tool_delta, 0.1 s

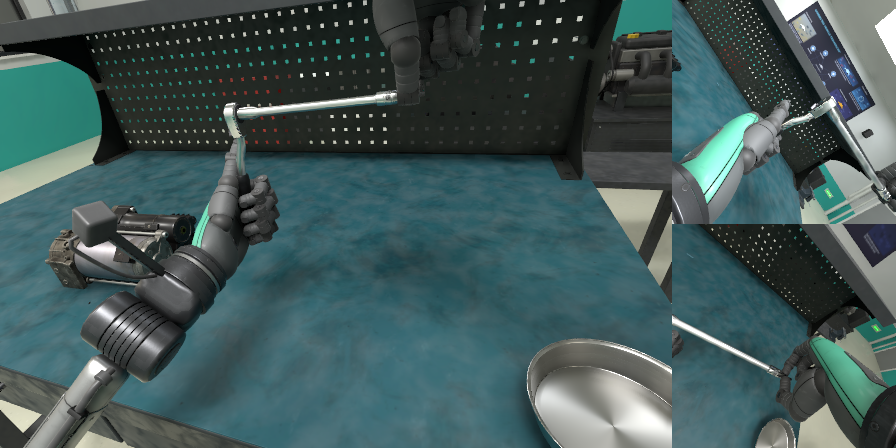R 62 81 327, 5 100 -3, 36 1 93, 0, tips 16 39 105, 19 53 109, 6 45 63, -10 43 56, -22 42 51. L -67 167 385, 90 -18 39, 41 5 -91, 0, tips 62 -98 78, 23 -42 58, 5 -40 52, -12 -39 48, -29 -41 47. Head 19 13. Camera 1160, -5 51 86, 99 10 0

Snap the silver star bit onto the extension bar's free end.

R495500501500500498501t503513493i503485489m500500500r499500500l501499501 L502502503501501500500t502502502i500499499m500497501r499498498l500499499 E500500
